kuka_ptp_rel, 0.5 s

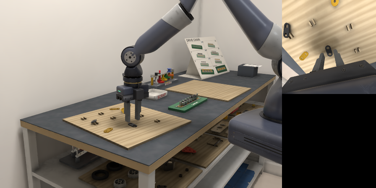R joints -42 52 77 0 50 40, 442 341 40, 1 0 -100, 3 -100 0, 32. Torso joints 501. Base. Camera -371 875 381, 79 -56 -25, -57 -82 1

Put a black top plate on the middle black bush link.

PTP_REL {A1 0.06, A2 2.14, A3 -0.02, A4 0.00, A5 -2.12, A6 -0.06}
